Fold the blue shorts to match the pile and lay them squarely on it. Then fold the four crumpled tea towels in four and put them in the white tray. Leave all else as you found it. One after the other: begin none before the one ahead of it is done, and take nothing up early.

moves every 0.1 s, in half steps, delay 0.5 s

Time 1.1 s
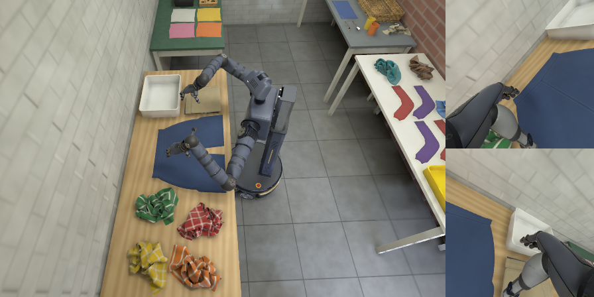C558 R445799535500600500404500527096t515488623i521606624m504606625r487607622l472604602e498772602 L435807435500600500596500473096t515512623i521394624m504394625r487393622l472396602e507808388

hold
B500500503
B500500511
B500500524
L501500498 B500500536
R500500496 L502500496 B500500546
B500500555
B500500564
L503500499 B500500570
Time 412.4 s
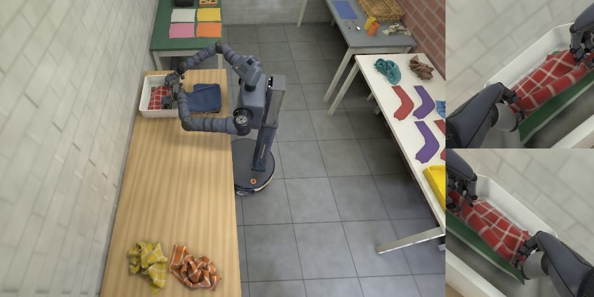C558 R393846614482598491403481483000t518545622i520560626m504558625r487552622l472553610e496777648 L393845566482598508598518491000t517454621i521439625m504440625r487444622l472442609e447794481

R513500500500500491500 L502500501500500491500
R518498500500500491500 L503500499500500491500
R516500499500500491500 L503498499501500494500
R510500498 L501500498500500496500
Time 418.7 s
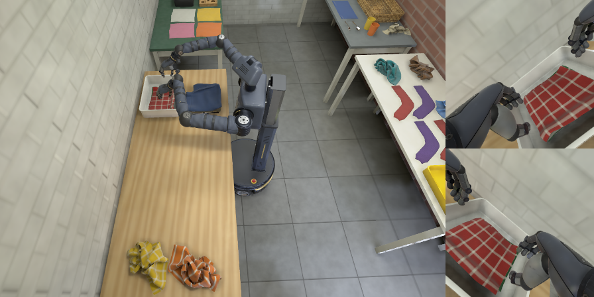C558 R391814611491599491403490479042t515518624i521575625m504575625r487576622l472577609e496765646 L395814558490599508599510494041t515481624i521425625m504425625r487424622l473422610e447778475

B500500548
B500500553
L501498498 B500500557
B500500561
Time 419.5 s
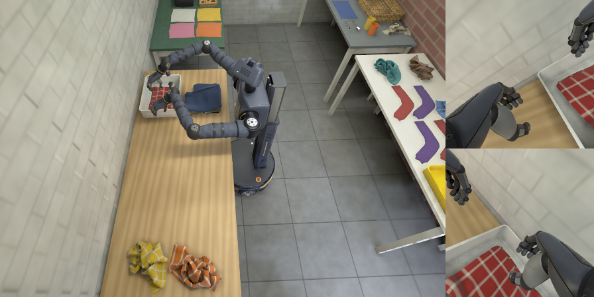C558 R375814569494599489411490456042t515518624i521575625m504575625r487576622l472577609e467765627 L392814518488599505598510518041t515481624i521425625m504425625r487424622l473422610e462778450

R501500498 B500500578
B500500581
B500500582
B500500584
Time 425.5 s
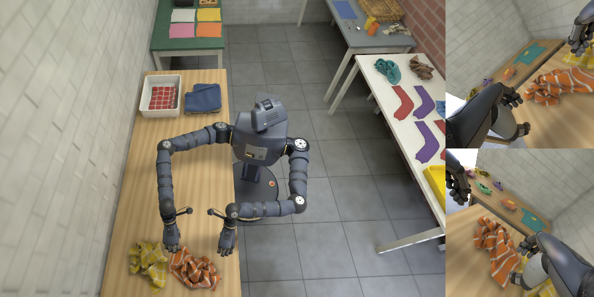C558 R445814310507599490506489401045t515517624i521576625m504577625r487577622l472579610e426765418 L499814307491599492520510598043t515482624i521424625m504424625r487424622l473421610e588778347

R546508478489510504500e523478476 L548494506501500498500
R546508478489510504500 L549494509502502496500
R544512479489510504500 L551492510500502496500
R541512480487510503500 L551494510e548490502
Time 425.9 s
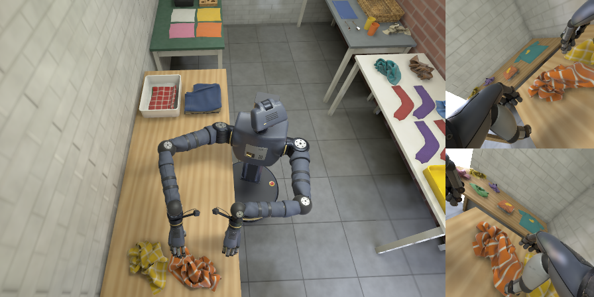C558 R453815306505599484501484401092t515494624i521601625m504600625r487600622l472598606e428762415 L507813308492599491521510597052t515487624i521420625m504419625r487420622l473418610e596778346

R538514481487512503500 L551494510501500498500
R537514480487512503500 L550494512502500496500
R534516481489510504500 L550492512500502496500
R529518481489510504500 L550492512
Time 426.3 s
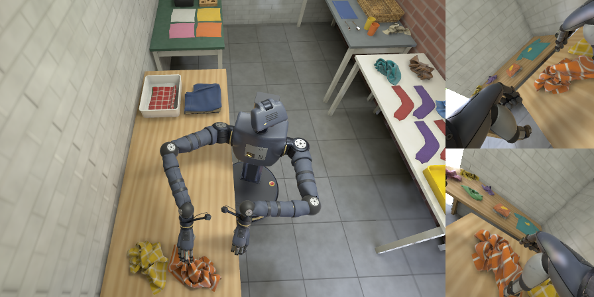C558 R464817301500597475493475403094t515493624i521601625m504601625r487601622l472601604e433759409 L519811310494599491522510597052t515487624i521420625m504419625r487420622l473418610e606777345

R526518484487510503500 L550494512
R523516485487510504500 L549494513501500498500
R518518487487510504500e515520479 L549494513502502496500
R516522486487510504500e519520476 L551494514
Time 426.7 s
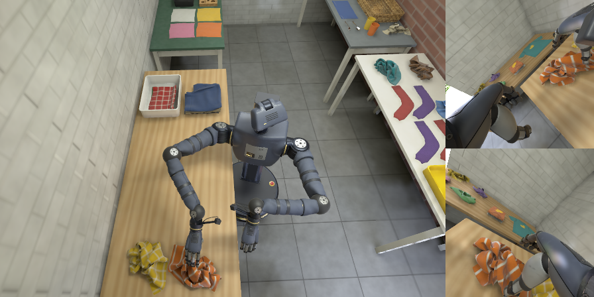C558 R471820296496594467486467407094t515493624i521601625m504601625r487601622l472601604e436762404 L530810312496600491523509597052t515487624i521420625m504419625r487420622l473418610e617776346

R514528489484510505500 L550494516501502498500
R513532491482510505500 L548494520
R513536493482508505500 L547494523500502500500
R511538492484508505500 L546494525
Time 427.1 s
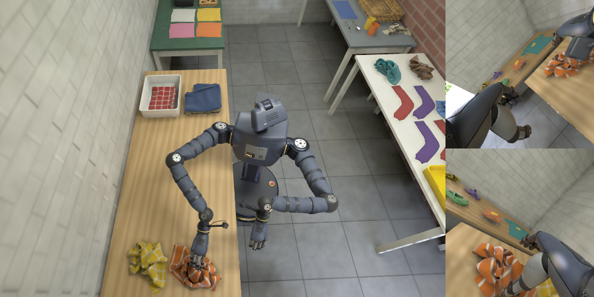C558 R475823293491591459481458411094t515493624i521601625m504601625r487601622l472601604e440767399 L539809315497600492524509597052t515487624i521420625m504419625r487420622l473418610e627776348

R509540491484508505500 L546494525500502500500e547494523
R507540490482508505500 L547494523501504498500
R504540487485506504500e521536481 L545492522
R498536481489504504500 L542492523
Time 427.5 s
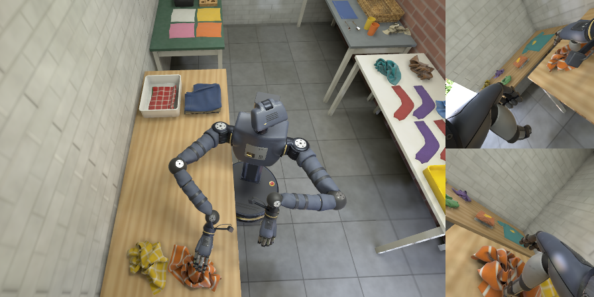C558 R478830291485585449477447418094t515493624i521601625m504601625r487601622l472601604e442775394 L550808319497600492525509596052t515487624i521420625m504419625r487420622l473418610e637777352

R495528479 L535492520
R493520483 L526494515
R496508491 L512496508
L504498502
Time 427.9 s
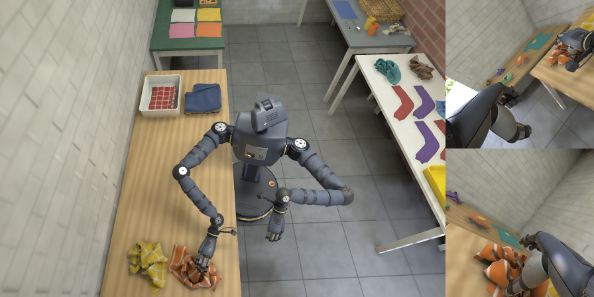C558 R479839287479577440474437427094t515493624i521601625m504601625r487601622l472601604e446784391 L561806325498600491527509596052t515487624i521420625m504419625r487420622l473418610e647776357

hold
R498500499 L500500500
hold
hold
